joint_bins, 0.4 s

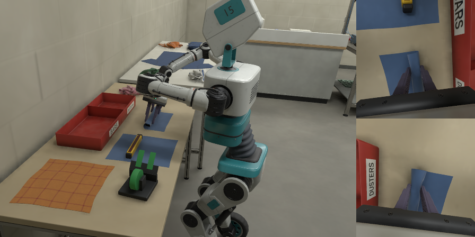R joints 107 32 -120 98 93 -60 -42, 526 -148 30, 21 5 -98, -94 -25 -21, 31. L joints 96 7 -104 86 84 -79 6, 490 -12 29, 21 5 -98, 94 25 21, 31. Torso joints 293. Base. Camera -272 1360 770, 36 -84 -42, -91 -41 5

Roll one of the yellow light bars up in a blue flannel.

134 146 113 173 51 160 191 56 137 119 111 158 84 126 178 56 128 128 128 128
